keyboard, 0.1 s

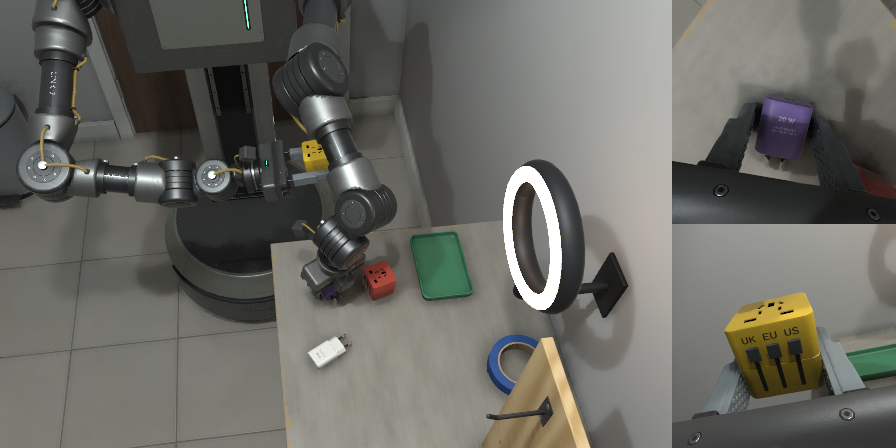R -25 979 841, 99 -11 12, 12 0 -99, 49. L -18 1130 658, -12 98 17, 81 0 58, 48. Camera 1948, 0 82 58, 100 0 0

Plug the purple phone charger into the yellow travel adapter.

R> x10 L> x40
